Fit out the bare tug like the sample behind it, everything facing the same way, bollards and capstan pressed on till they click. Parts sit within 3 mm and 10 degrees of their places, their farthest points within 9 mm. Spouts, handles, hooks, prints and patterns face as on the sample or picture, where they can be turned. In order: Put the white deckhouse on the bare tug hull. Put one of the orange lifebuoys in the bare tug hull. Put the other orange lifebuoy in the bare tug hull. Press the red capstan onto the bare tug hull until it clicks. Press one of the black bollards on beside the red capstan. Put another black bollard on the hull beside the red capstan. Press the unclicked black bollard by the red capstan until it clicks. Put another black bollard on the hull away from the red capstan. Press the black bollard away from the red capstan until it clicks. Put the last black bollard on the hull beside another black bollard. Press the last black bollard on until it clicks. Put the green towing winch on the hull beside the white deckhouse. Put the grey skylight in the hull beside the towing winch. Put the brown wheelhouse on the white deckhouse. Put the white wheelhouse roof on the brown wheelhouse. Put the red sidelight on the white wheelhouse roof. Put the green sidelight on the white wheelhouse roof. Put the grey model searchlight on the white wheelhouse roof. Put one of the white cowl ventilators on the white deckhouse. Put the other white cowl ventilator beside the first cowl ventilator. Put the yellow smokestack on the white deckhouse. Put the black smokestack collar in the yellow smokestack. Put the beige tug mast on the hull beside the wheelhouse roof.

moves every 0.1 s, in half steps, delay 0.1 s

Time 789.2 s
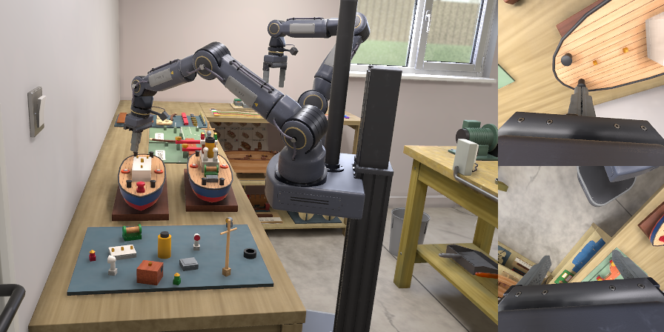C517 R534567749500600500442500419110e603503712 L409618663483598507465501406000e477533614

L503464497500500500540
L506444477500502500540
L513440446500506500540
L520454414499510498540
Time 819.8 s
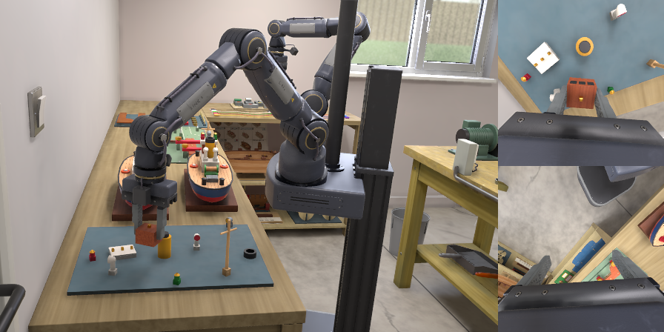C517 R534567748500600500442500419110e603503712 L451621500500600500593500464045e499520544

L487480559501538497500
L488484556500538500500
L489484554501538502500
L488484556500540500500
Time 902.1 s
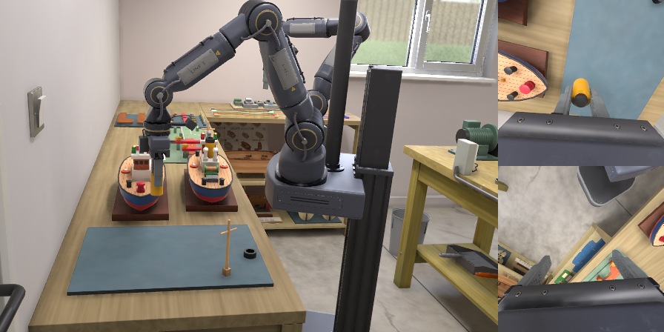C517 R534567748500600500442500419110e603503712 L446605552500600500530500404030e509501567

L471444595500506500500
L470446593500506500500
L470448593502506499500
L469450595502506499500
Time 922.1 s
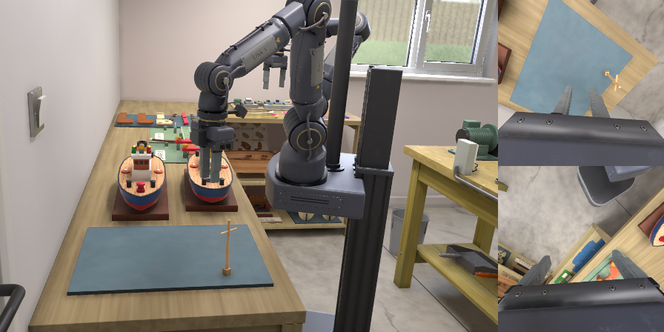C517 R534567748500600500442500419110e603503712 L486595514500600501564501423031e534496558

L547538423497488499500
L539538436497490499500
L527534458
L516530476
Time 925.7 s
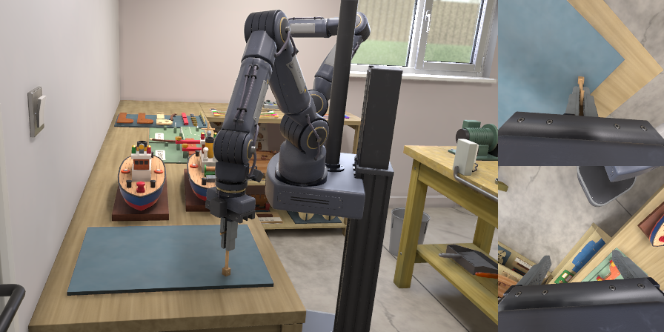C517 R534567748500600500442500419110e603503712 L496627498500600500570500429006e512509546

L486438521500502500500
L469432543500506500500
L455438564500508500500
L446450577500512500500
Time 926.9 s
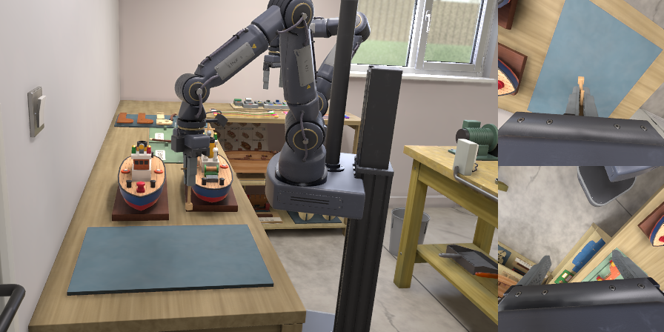C517 R534567748500600500442500419110e603503712 L469602536500600499551499414006e526497561

L439478586503520501500
L439478586500518500500e467502527
L437482589500518500500e460504533
L439484586500518500500
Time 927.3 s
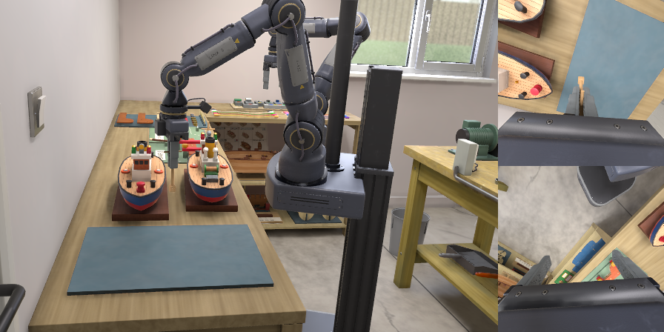C517 R534567748500600500442500419110e603503712 L454596556500600500537499407006e519497567

L439488586501518502500
L439494586501518502500
L437504587500516500500
L439512586502516499500
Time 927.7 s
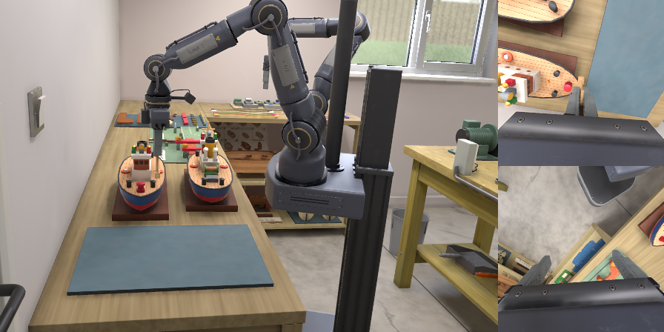C517 R534567748500600500442500419110e603503712 L441595575500600500525500403006e508500574

L448520575503512501500
L458524561501510502500
L471528542
L484526524
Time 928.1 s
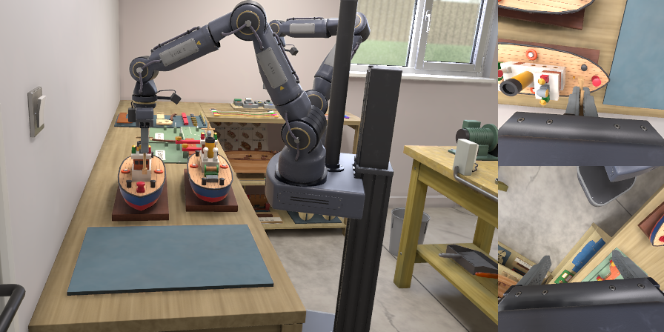C517 R534567749500600500442500419110e603503712 L431599589500600500517500401006e499505581

L494516508
hold
hold
hold
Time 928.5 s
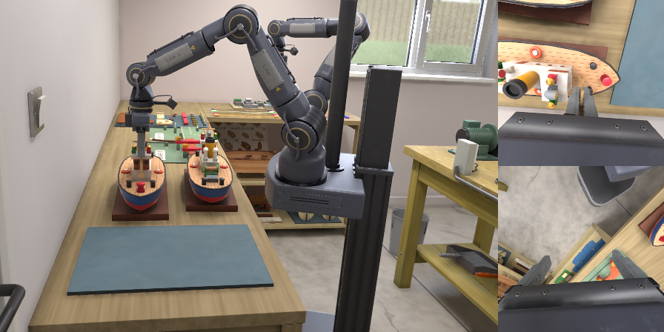C517 R534567749500600500442500419110e603503712 L429602591500600500517500401006e497505582

hold
hold
L503498497
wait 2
L501500497
hold
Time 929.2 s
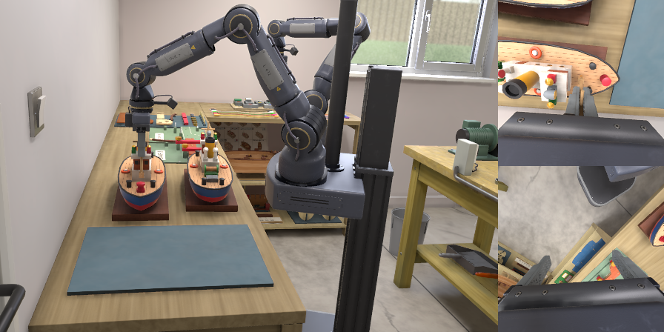C517 R534567749500600500442500419110e603503712 L430602591500600500517500401006e498505582

hold
L502506499
L502514499
L502518499
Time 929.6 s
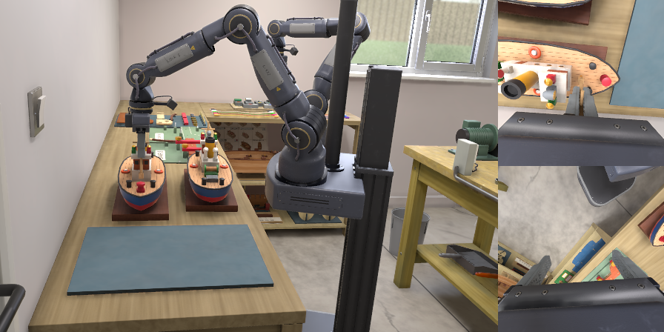C517 R534567749500600500442500419110e603503712 L429603591500600500517500401006e497506582

L501514497
L503512497
L504510499
L502510499
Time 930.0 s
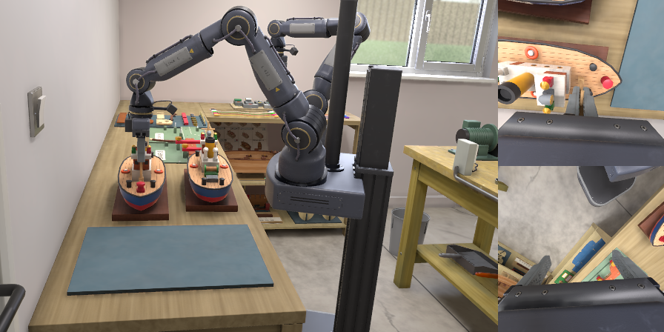C517 R534567749500600500442500419110e603503712 L429606591500600500517500401006e496507582

L502512499
L502516499
L501516497
hold
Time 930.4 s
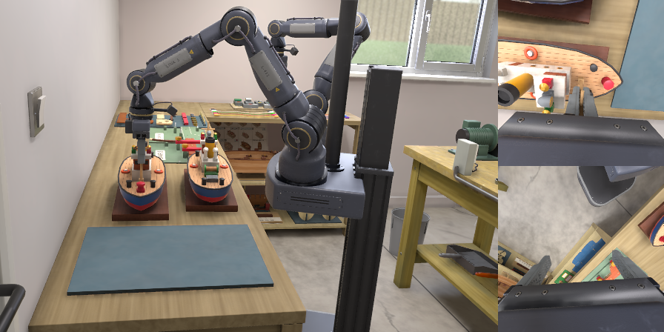C517 R534567749500600500442500419110e603503712 L429607591500600500517500401006e495507582

hold
L502504499
L502500499500500500513
hold
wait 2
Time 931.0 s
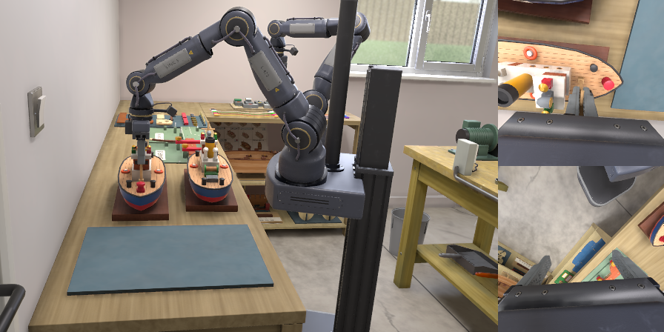C517 R534567749500600500442500419110e603503712 L429608591500600500517500401006e495507583

hold
hold
L501494497
L501484497
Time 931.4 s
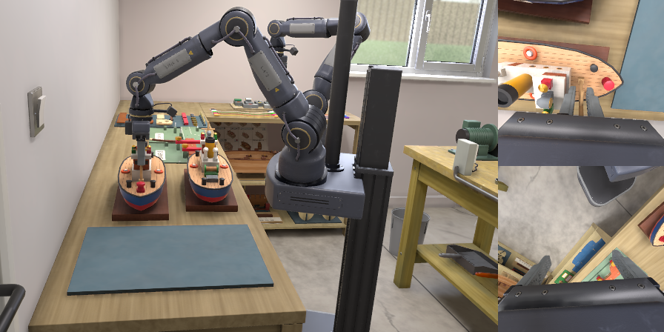C517 R534567749500600500442500419110e603503712 L429608591500600500517500401019e495507583

L502468499
L502446499
L502428499
L502414499
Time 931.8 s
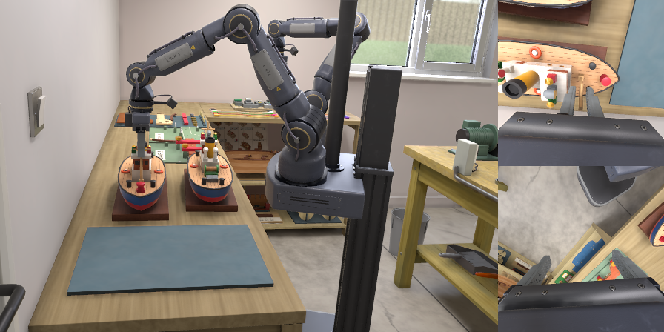C517 R534567749500600500442500419110e603503712 L429600591500600500517500401019e498505582

L507412496
L524418476500496500500
L548436454500492500540
L568462437500488500540
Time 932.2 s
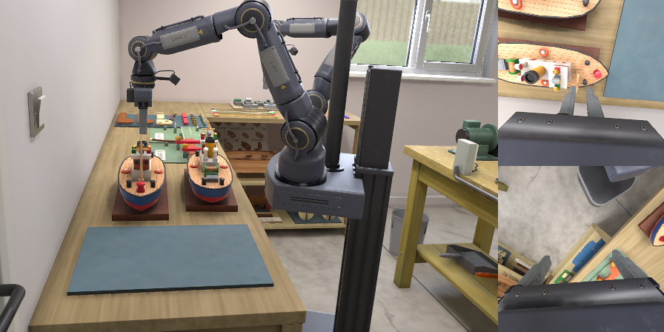C517 R534567749500600500442500419110e603503712 L434582587500600500519500402019e508499577

L578484428500484500540
L579500425499482498540
L583504422499480498540
L581508423500480500540
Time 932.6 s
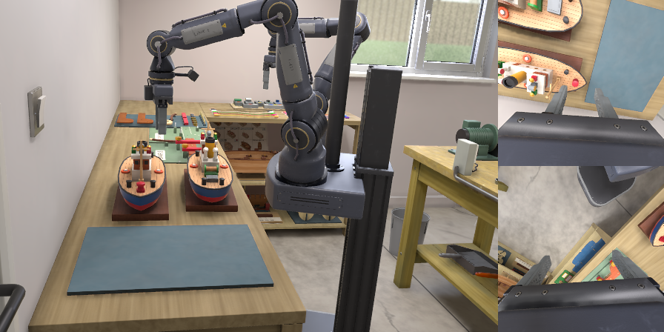C517 R534567749500600500442500419110e603503712 L450580571500600500531500405063e523495568

L583510422500478500540
L581512425500480500533
L579514425499482498500
L568520437499486498500
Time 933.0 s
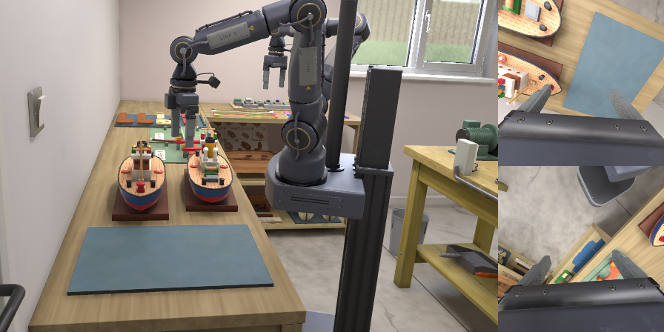C517 R534567748500600500442500419110e603503712 L464582557499600500543501410110e535495562

L557526447500488500500
L539528463
L523526478
L508516493499500498500
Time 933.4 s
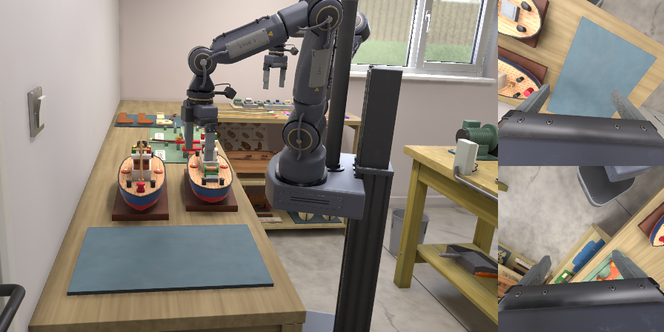C517 R534567748500600500442500419110e603503712 L474588548499600500549501413110e544495558

L502506499
hold
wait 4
L501500502
hold
